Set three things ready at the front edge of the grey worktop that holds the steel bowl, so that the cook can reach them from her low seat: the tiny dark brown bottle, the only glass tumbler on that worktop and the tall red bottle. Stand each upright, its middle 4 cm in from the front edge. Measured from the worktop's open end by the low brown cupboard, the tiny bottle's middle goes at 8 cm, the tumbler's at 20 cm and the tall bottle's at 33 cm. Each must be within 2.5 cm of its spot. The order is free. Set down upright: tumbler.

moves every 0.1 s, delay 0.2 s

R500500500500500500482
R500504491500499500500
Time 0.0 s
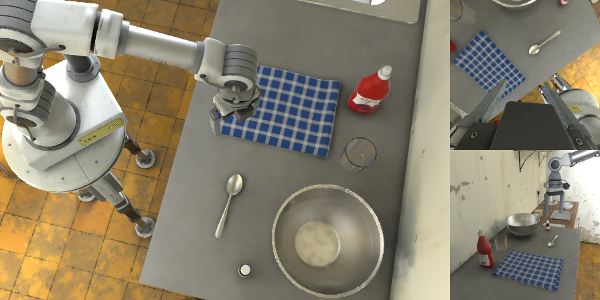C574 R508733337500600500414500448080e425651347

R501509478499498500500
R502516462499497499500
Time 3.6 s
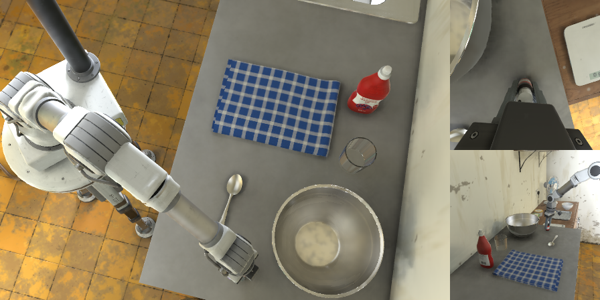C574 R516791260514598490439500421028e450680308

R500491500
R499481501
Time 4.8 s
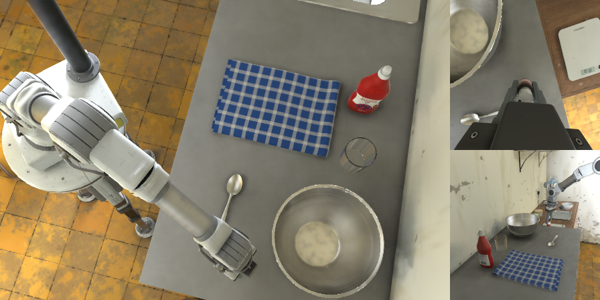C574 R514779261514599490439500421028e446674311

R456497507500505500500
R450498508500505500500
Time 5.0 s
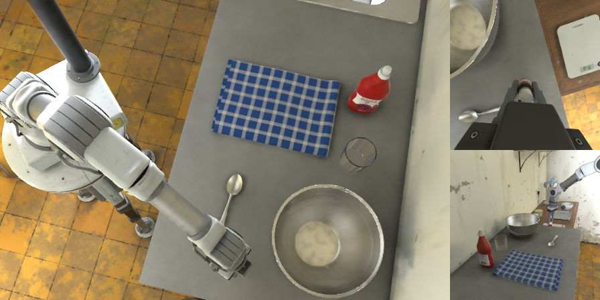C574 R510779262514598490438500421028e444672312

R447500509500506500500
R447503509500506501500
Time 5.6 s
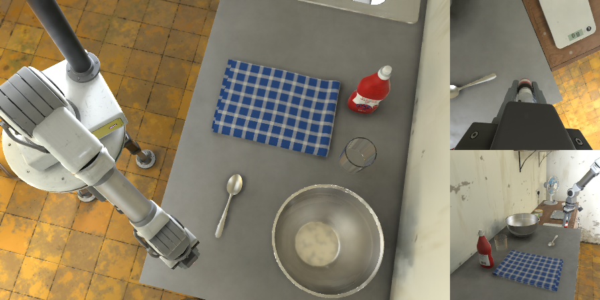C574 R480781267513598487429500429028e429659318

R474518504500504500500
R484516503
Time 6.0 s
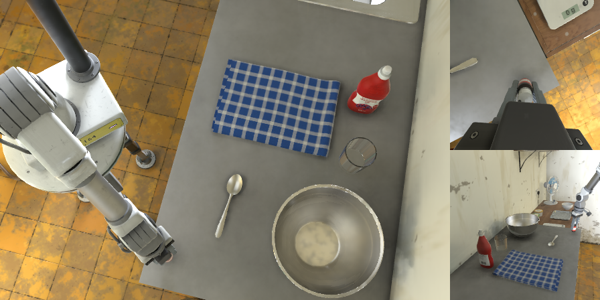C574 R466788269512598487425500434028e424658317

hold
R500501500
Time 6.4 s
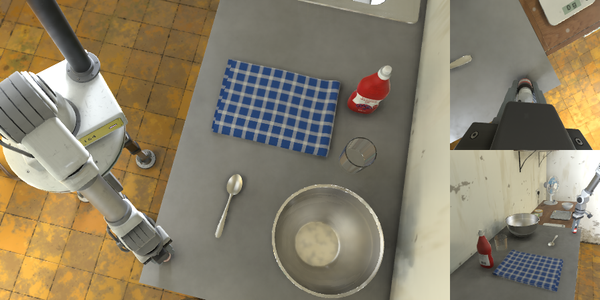C574 R465791269512598487425500434028e425659316

R500502500500500500534
hold
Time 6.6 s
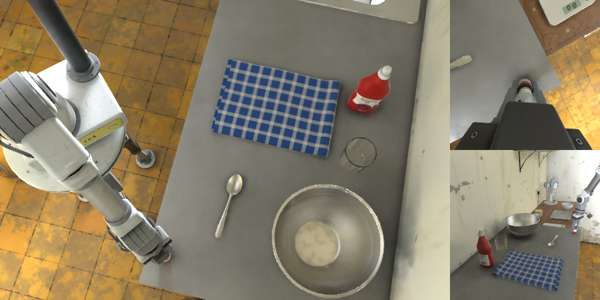C574 R465791269512598487425500434028e425659315

R500501500
hold
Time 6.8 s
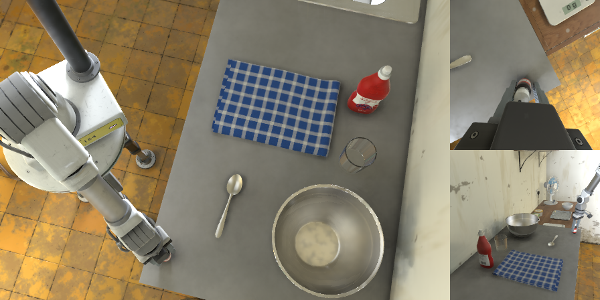C574 R466791269512598487425500434042e425659315

hold
hold
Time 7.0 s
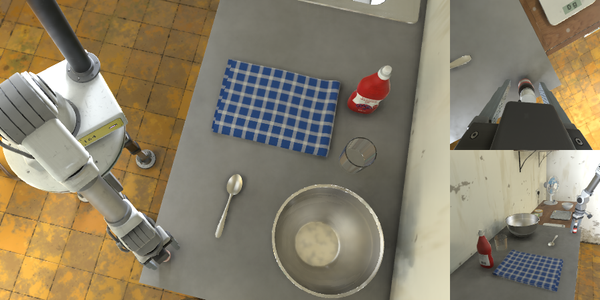C574 R465791269512598487425500434062e425659315

R499493501
R498480503
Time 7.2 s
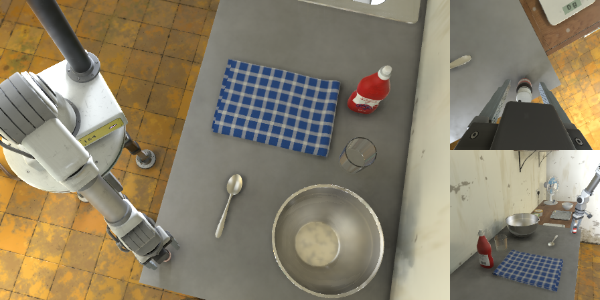C574 R465791269512598487425500434062e425659315

R496464505
R494453507500501500500
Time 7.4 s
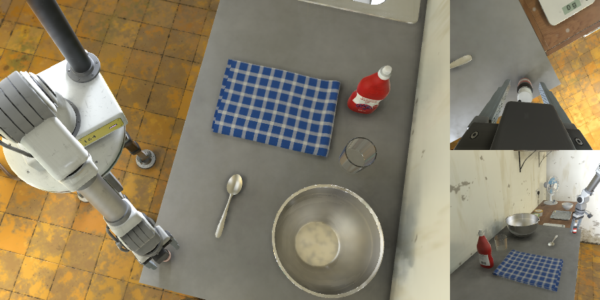C574 R465790270512598487425500434062e425659316

R496452512500502500500
R503457518499502499500
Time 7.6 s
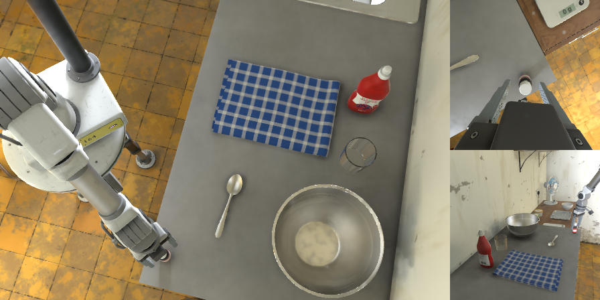C574 R464782271512598487425500434062e421655320

R516469524497502498500
R530479529496501497500
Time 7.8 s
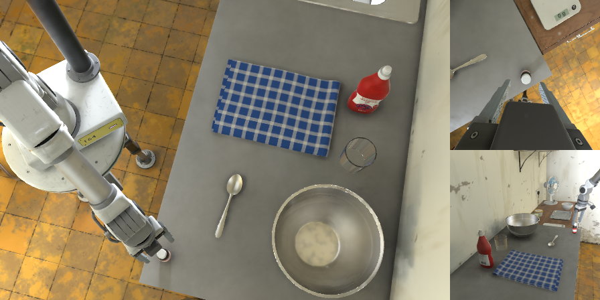C574 R464772273512598486424500435062e416651326

R541488532496501496518
R547493533495500496500
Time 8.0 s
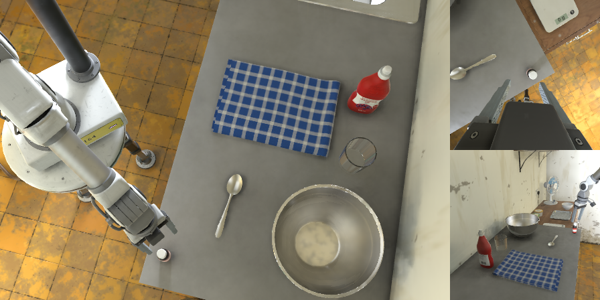C574 R467766278514598484423500436062e412649332

R550496532495499496500
R550498531495499496500
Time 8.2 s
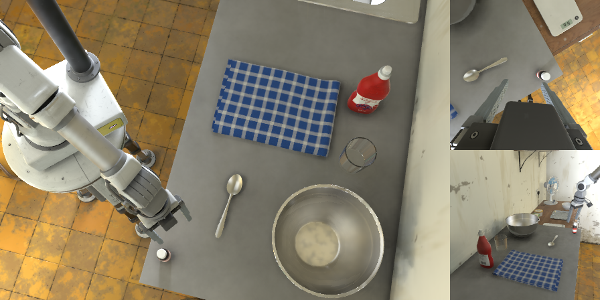C574 R476764285516597481423500436079e413648336

R550500530496499496500
R551500530495498495500
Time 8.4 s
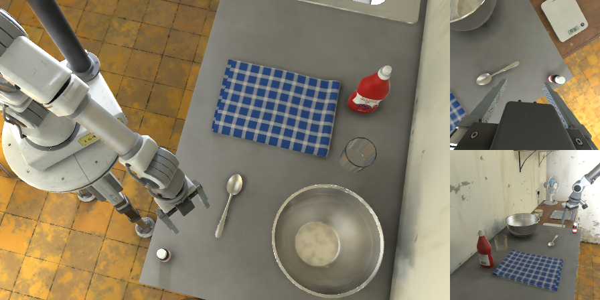C574 R486763291519596477423500436080e415648338

R551501529495498495500
R551501530495498495500
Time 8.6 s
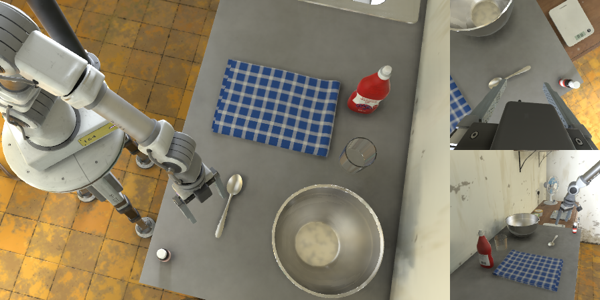C574 R495763297521594475424500435080e420650340

R551501530496498496500
R550501529496498496500
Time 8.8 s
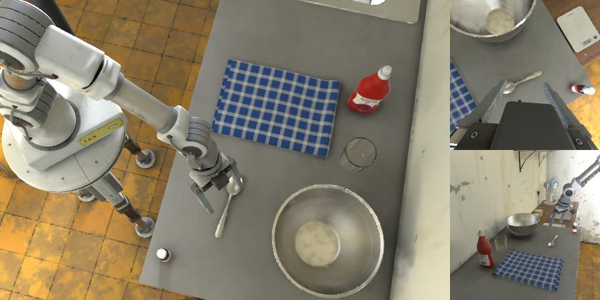C574 R506764303525593471425500434080e425651342

R551501529496498495500
R551502529495498495500
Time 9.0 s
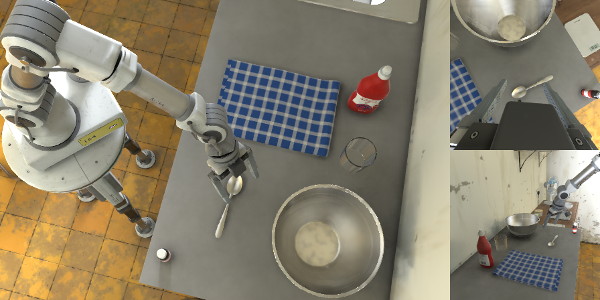C574 R516764308527591469425500433080e431653344

R550502529495498496500
R550503529495498496500
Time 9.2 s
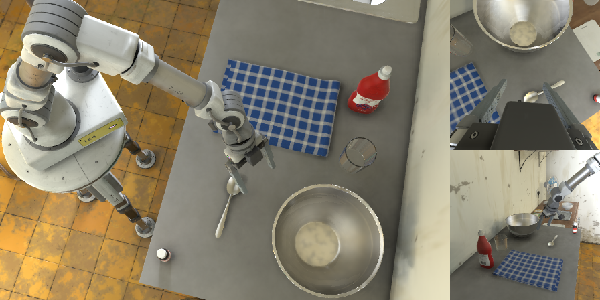C574 R526764314531589467426500432080e437656347

R551503529496498495500
R551503529496498495500
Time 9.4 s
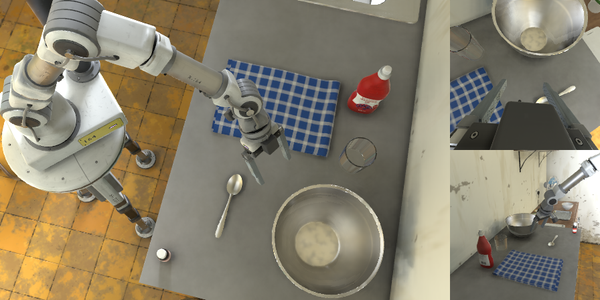C574 R536764320533587464427500432080e443660351

R551503529496498495500
R550504529495498495500
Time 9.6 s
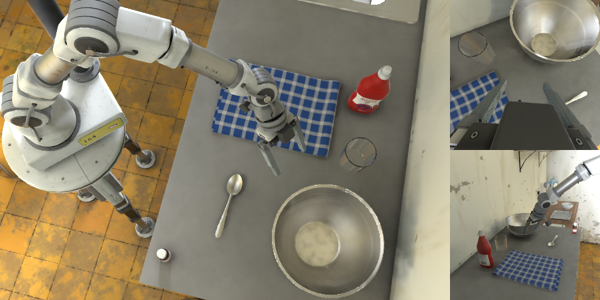C574 R546765326536585462428500431080e449665355

R550506528495498495500
R551508528495498495500
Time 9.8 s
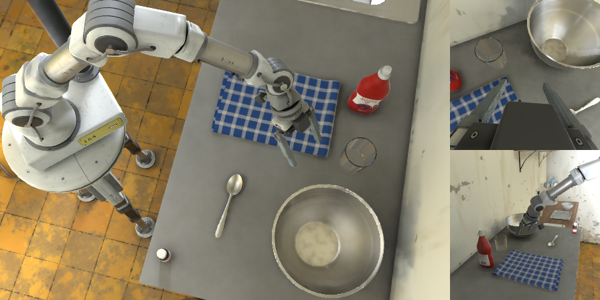C574 R556766331539583460429500430080e455670359

R546511521496499495500
R538515513497499496500
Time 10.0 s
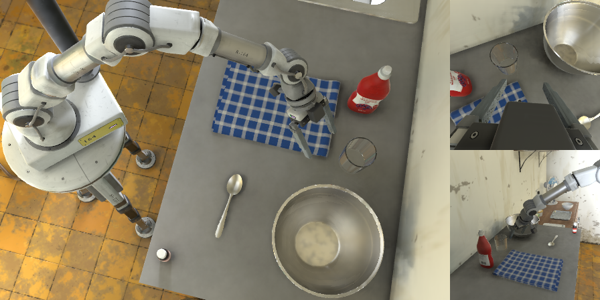C574 R566767337542581458430500429080e461677363

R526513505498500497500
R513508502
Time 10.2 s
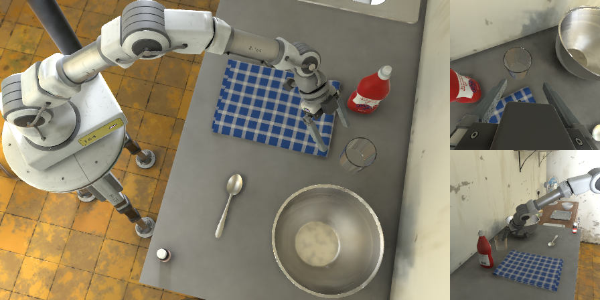C574 R575769341544578456430500429080e466685366

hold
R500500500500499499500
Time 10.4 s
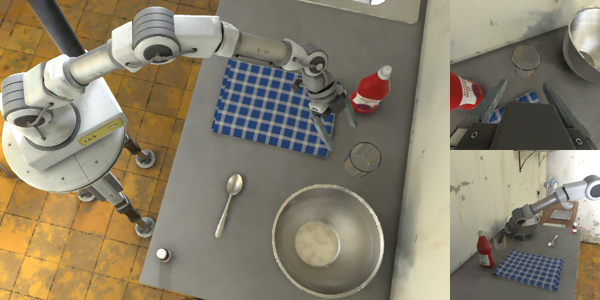C574 R579772342545577455430500429080e470692367

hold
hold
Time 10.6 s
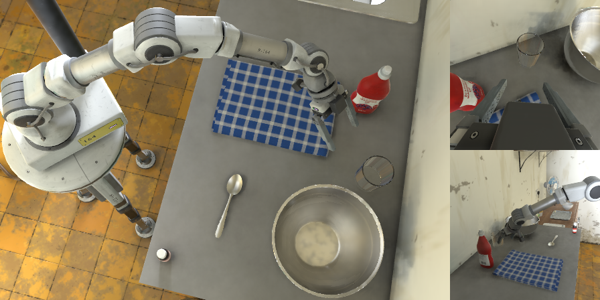C574 R579772342546577455430500429080e471693367

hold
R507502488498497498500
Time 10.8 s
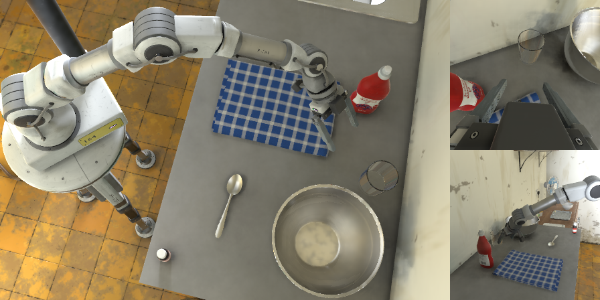C574 R580772342546577455430500428080e470693367

R514505474496493496500
R520509461493489493500
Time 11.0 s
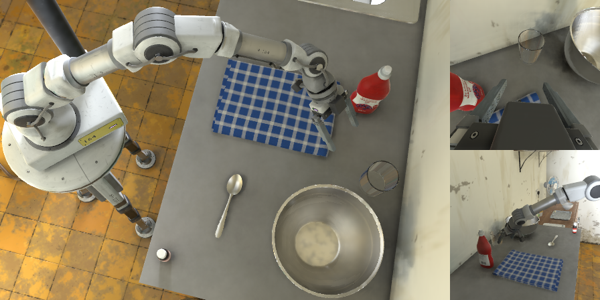C574 R580772342546577456430501428080e470693367

R524510459493487491500
R527516463494489492500
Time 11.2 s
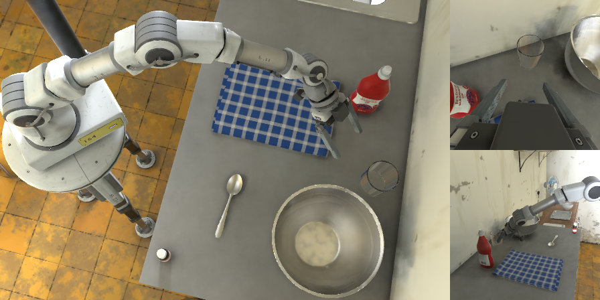C574 R583773336551573456434500424080e471693365

R529522470496492494500
R529526478
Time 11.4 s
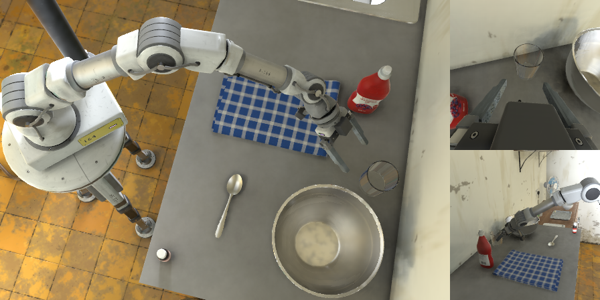C574 R588775328560568457442500419080e472695363

R526524483
R521520486
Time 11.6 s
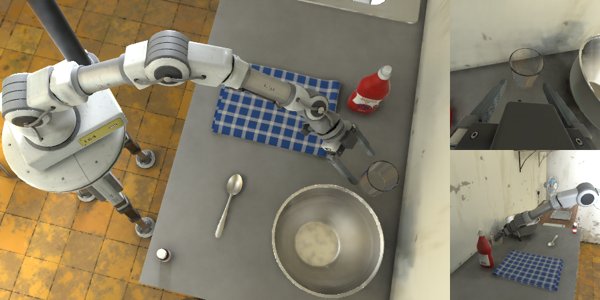C574 R594780322564565458445500416080e475701359

R516516490
R514513492
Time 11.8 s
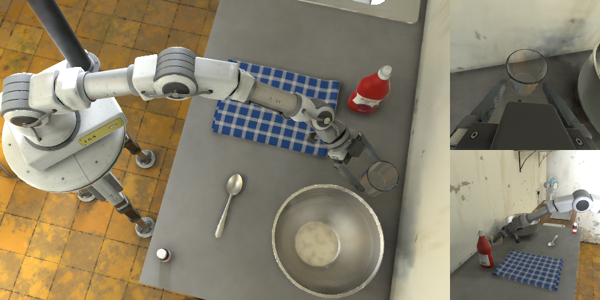C574 R599785319564565458446500416080e479709355

R512512493
R508508495
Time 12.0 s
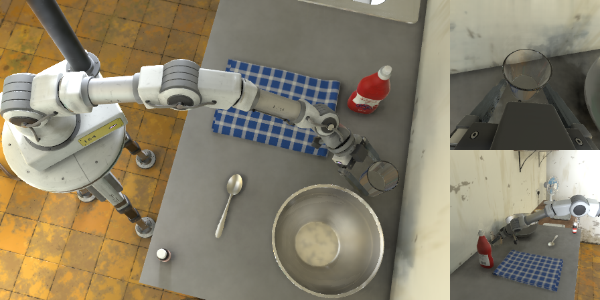C574 R601788317564564458446500416080e480716352

hold
hold
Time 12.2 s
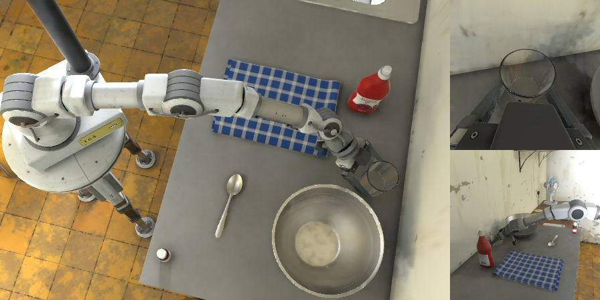C574 R604790316564564458446500416080e481723350

hold
R500500500500500500479
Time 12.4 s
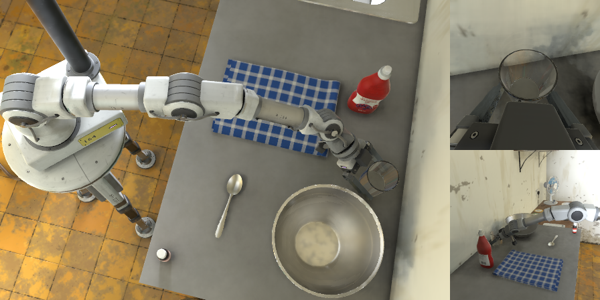C574 R604790315564564458446500416080e482725349

hold
hold
hold
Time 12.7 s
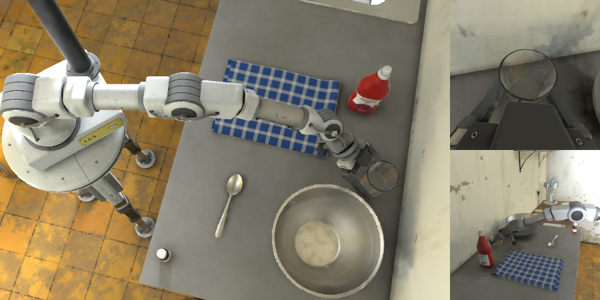C574 R604790315564564458446500416075e482725349

R500495500
R499486500
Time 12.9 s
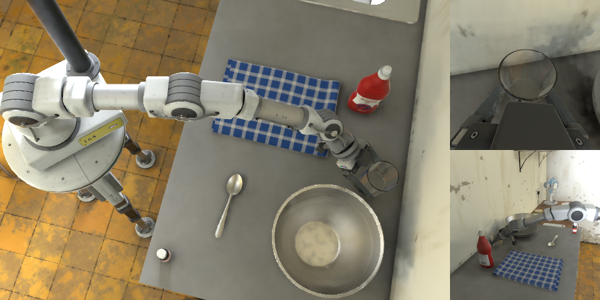C574 R604790315564564458446500416073e482725349

R498475501
R495468503
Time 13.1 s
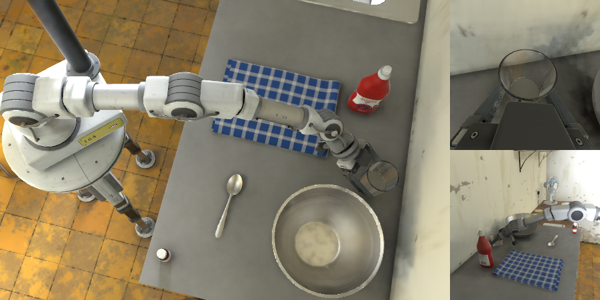C574 R604790315564565458446500416073e482725349

R495473504
R497484503
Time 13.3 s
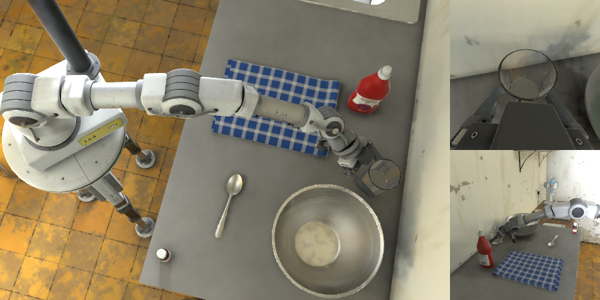C574 R604785316564564458446500416073e481721349

hold
hold
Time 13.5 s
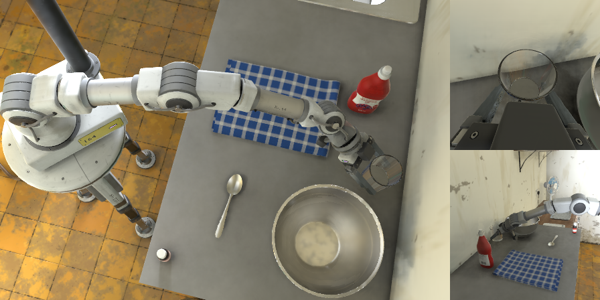C574 R602780316564564458446500416073e480715350

hold
R488496507500504500500
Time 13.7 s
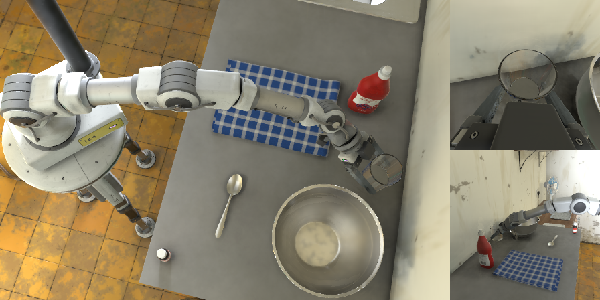C574 R602779317564565458446500416073e480714350

R474494515500508500500
R460490524500512500500
R452490524500515500500
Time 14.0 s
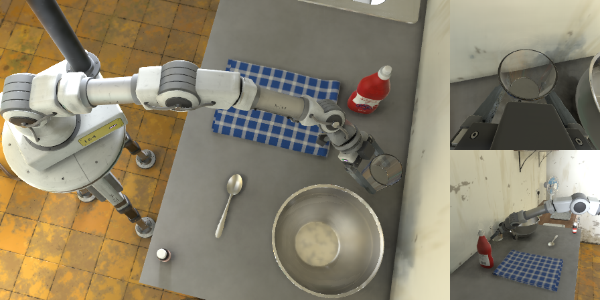C574 R601779317563565458444500417073e480713352

R446488520499517500500
R442488513499518500500
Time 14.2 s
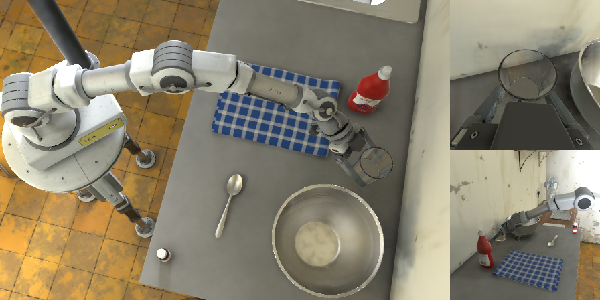C574 R594778322560564453439500421073e477705359

R439488505500519500500
R438489500500519500500
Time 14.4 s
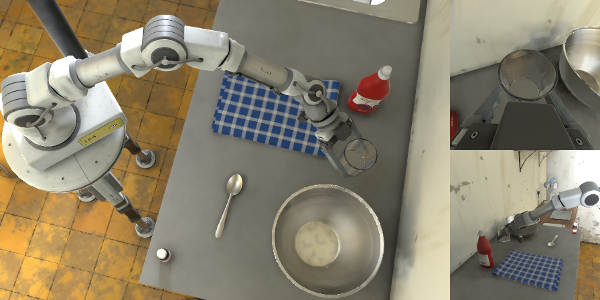C574 R584775326555564447430501428073e472697369

R437490494500519501500
R438492489500519501500
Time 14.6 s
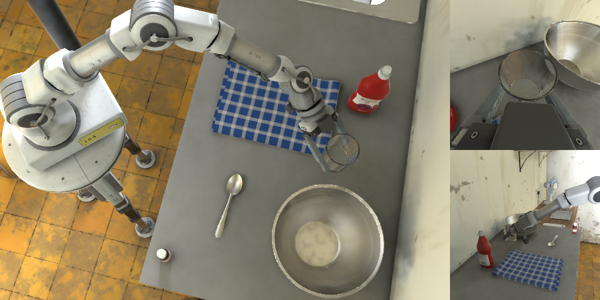C574 R572773327549564441422501437073e467691376

R438493484500520501500
R439494482499520501500
